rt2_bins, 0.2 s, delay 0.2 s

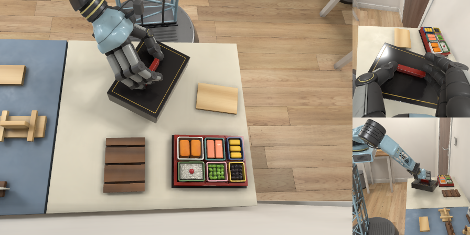R 605 -53 135, 44 60 -67, 89 -40 22, 65, tips 0 -47 176, 30 41 178, 0 41 178, -30 48 178. Camera 939 -83 703, -31 12 -94, 16 98 7

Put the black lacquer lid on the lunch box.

0 161 145 129 127 128 90 175 128 129 128 128 128 128 128 127 128 128 127 129
